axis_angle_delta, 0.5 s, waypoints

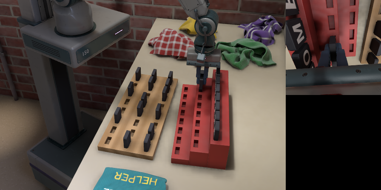R 587 83 107, 0 0 -100, -90 -43 0, 11. Base. Camera 1021 -840 821, -48 63 -61, 81 59 -3

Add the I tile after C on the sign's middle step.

position: 0.0 0.0 -1.2; gripper: 0.0
base: 0.0 0.0 0.0
